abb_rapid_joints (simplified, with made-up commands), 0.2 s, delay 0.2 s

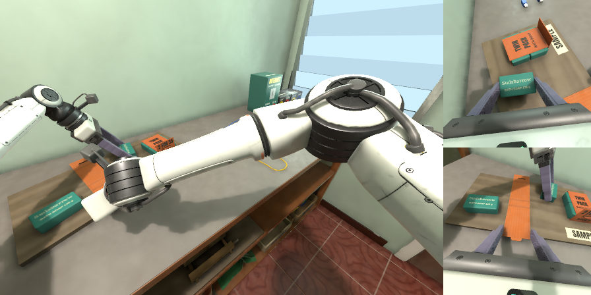R joints 107 -13 -108 87 -117 44 -111, 450 273 27, 45 55 -71, 78 -63 1, 75. L joints 79 41 -53 44 87 -86 -53, 663 360 32, 30 -40 -87, -80 -60 0, 92. Torso joints 201. Base. Camera 158 -2 389, 83 -2 -56, -2 -100 0
T_ROB_R: MoveAbsJ [106.8,-13.2,-107.8,87.2,-116.7,44.1,-110.5], v10, fine, tool0;
T_ROB_R: g_MoveTo 75.4;
T_ROB_L: MoveAbsJ [79.5,40.7,-53.3,43.9,86.9,-86.4,-53.5], v10, fine, tool0;
T_ROB_L: g_MoveTo 91.8;
Set_torso [201.2];
Set_base [0.0,0.0,0.0];

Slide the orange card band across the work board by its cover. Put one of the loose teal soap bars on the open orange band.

T_ROB_R: MoveAbsJ [108.3,-6.4,-107.8,97.1,-119.9,44.7,-106.7], v200, fine, tool0;
T_ROB_R: g_MoveTo 74.0;
T_ROB_L: MoveAbsJ [84.3,39.7,-53.2,42.6,86.4,-92.4,-56.1], v200, fine, tool0;
T_ROB_L: g_MoveTo 90.0;
Set_base [-0.1,0.0,0.0];
